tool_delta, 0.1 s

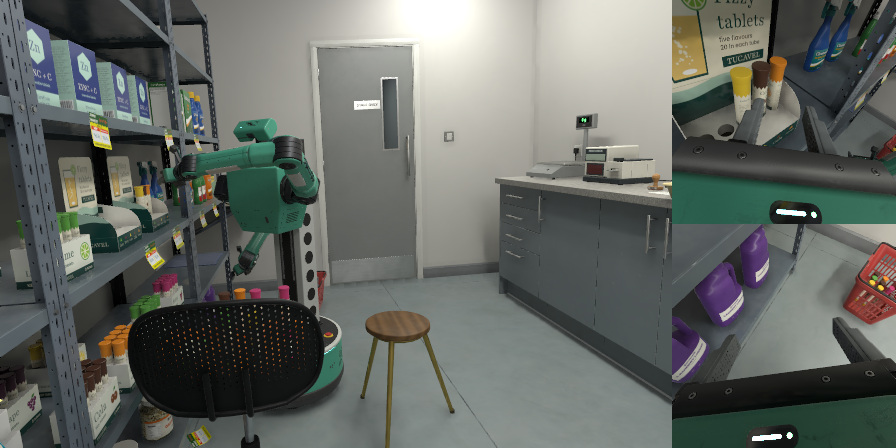R -556 638 2294, -34 57 75, 77 -29 57, 110. L -676 84 1699, -72 26 64, 66 0 75, 46. Base. Camera 1170, -1 17 99, 100 5 0

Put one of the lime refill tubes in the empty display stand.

R500500500 L483519459503500499500 B500500500
